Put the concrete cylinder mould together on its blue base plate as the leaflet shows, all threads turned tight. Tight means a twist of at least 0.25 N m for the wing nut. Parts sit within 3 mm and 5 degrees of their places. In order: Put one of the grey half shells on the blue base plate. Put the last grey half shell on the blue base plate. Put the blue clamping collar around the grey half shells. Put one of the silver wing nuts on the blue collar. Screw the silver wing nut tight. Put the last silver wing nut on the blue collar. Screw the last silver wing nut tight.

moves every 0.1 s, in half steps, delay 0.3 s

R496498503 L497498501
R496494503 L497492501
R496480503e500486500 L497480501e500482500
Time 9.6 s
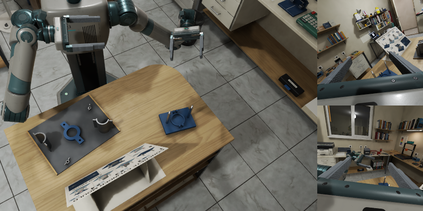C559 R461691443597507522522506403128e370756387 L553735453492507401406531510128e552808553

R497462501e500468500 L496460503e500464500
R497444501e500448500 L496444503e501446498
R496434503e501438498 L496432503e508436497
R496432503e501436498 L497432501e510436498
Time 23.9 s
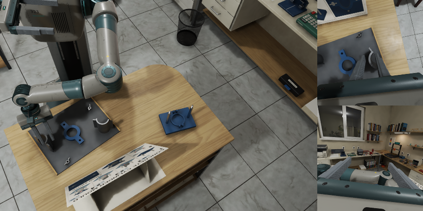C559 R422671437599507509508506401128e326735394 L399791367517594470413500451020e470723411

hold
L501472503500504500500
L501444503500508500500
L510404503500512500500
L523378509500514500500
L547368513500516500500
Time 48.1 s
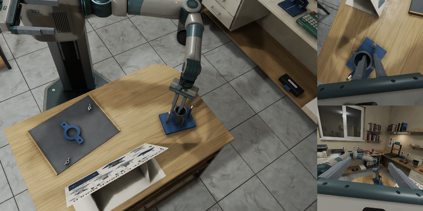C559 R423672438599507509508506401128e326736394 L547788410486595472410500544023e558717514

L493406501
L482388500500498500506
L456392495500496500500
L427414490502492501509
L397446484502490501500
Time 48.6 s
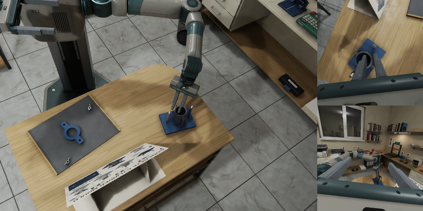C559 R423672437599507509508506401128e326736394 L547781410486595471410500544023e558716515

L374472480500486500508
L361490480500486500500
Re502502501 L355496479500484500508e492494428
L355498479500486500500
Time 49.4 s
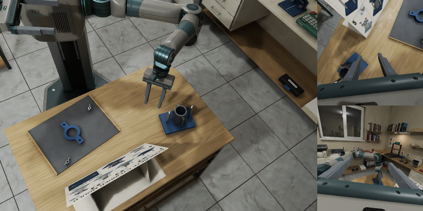C559 R423672438599507509508506401128e326736394 L514765405491595470405501532054e557713500

L359530479500484500509e456506375
L361538480500486500500e448508373
L363544481499486502508e436516374
L365548482499484502500e428520372
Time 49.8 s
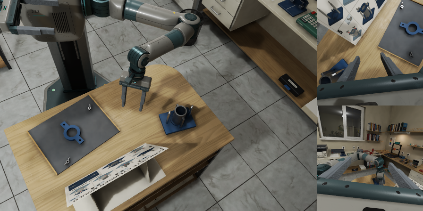C559 R423672438599507509508506401128e326736394 L490767401493595469403500523071e553714482

L365550480499484502509
L367552481499484502500
L367552481500486500508
L367554481500486500500
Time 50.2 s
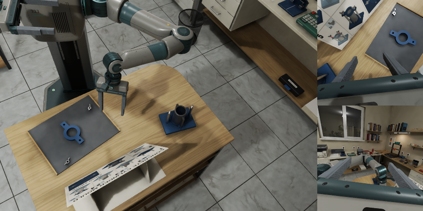C559 R423672437599507509508506401128e326736394 L467774397496595469401500514088e543715461

L367552481498486499507
L372550481497486501500e385538407
L383546484497486501503
L406538488499490502500
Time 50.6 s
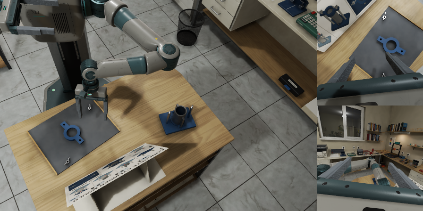C559 R423672437599507509508506401128e326736394 L445784394499595469400500505105e527721440

L430528493499492502500
L460516496
hold
hold
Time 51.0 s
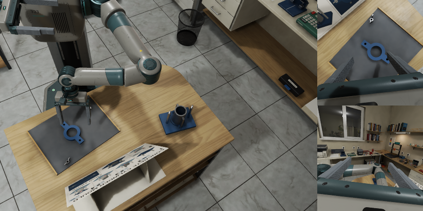C559 R422671437599507509508506401128e326736394 L425792390501595468400500497115e508728426

hold
hold
hold
hold
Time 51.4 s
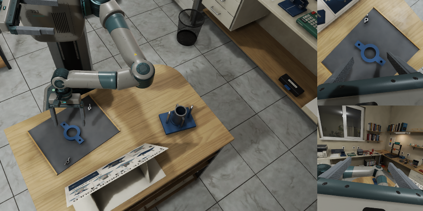C559 R422672437599507509508506401128e326736394 L420794390501595468400500495115e503730424

hold
L501498503
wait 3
L502520496501500498487
L503540488499500497481
L503560484
L502562481
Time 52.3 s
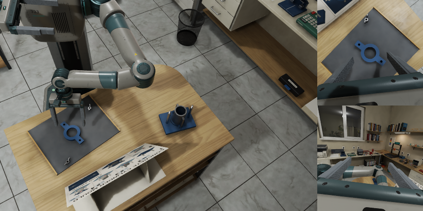C559 R423672437599507509508506401128e326736394 L420794390501595468400499495115e503730424

L501556483
L500546487
L500528491
hold
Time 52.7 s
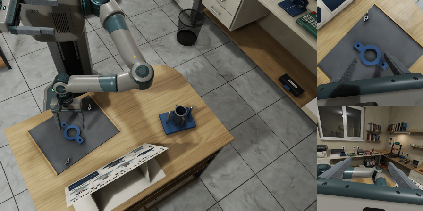C559 R423672437599507509508506401128e326736394 L421802387502595468400501495096e502735424

hold
L499498502500500500460
L501498503500500500460
L501498503500500500460
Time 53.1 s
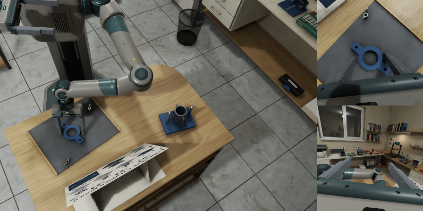C559 R423672437599507509508506401128e326736394 L421809385502595468400501495096e502739425

L500498500500500500490
L500498500500500500490
L500498500500500500490
hold
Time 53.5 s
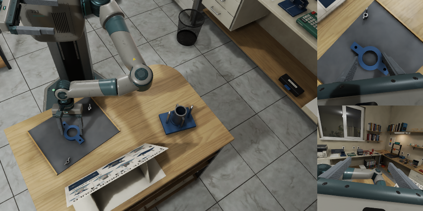C559 R422671437599507509508506401128e326736394 L421809385502595468400501495079e502739425

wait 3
L501472503500494500500e498480495
L505444504500488500500e500462491
L520408505497480501500
L541392511500476500500
L575396516500472500500
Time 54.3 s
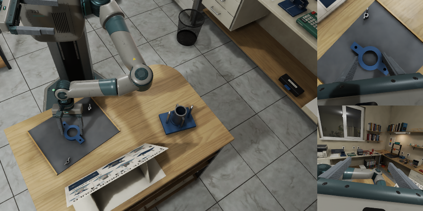C559 R423672437599507509508506401128e326736394 L421808385503595468400501494079e502738425

L601410520500470500500
L622426523500470500500
L632430525500470500500e592458566
L632434525501470498500e591458570
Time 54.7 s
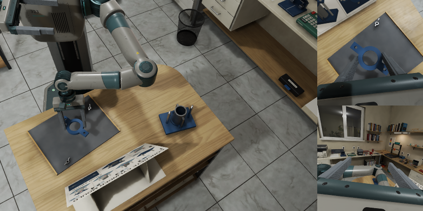C559 R422671437599507509508506401128e326736394 L429791387507595469402500480079e506729425

L634434526501470498500e586454575
L632438525501470498500
L634440526501472498500
L636448527500470500500
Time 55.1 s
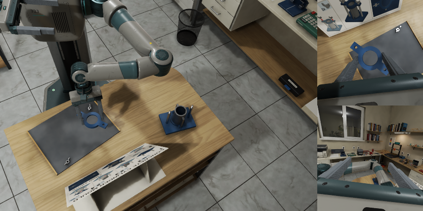C559 R423671437599507509508506401128e326735394 L450780390512595470407500463079e521722435

L639456529500470500500
L642466528498470499500e566486598
L642474528499470497500e563488601
L642486528499470497500e555490599
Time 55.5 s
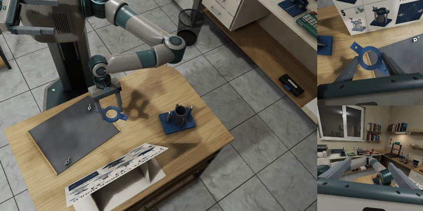C559 R423671437599507509508506401128e326735394 L473771394516595473415500448079e535716450

L642494528501470498500
L642498528501472498500
L642498528501472498500
L641500530499472497500
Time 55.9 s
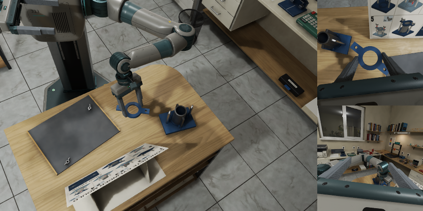C559 R423672438599507509508506401128e326736394 L498768398521595476425500434079e546714467

L641498530498470499500
L641500530498470499500
L639500529500470500500
L629504526501474498500e513500553
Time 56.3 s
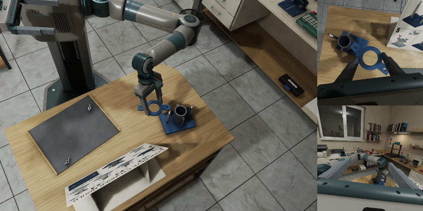C559 R423672437599507509508506401128e326736394 L522768403525595480437500422079e553715483

L613508523499478497500e509500542
L578520517499484497500e506502529
L546528511499490497500e504504515
L517522506
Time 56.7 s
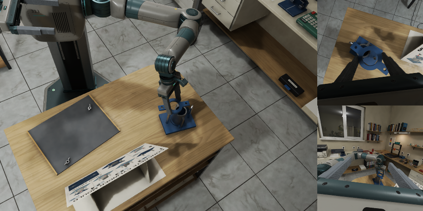C559 R423671438599507509508506401128e326736394 L545769407527595485451500413079e556715496

hold
L497500501
hold
hold
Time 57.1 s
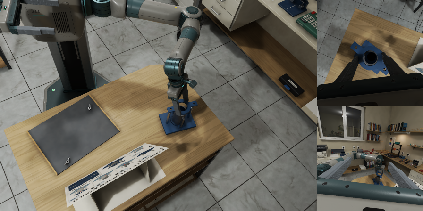C559 R423672437599507509508506401128e326736394 L554774409529595486456500410079e557716500

hold
hold
L495494502
hold
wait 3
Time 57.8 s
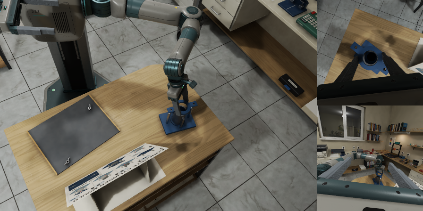C559 R423672437599507509508506401128e326736394 L554774408529595486456500410079e557716500

L496498503
L496502505500502500500
L496506505
L496506503
L496508503
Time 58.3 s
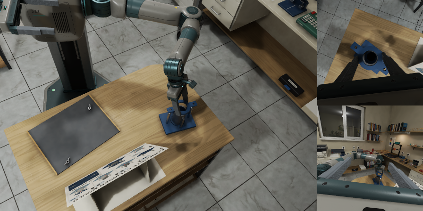C559 R423672437599507509508506401128e326736394 L553774408529595486456500410079e557716500

L497508501
L497508501
L497508501
L496508503
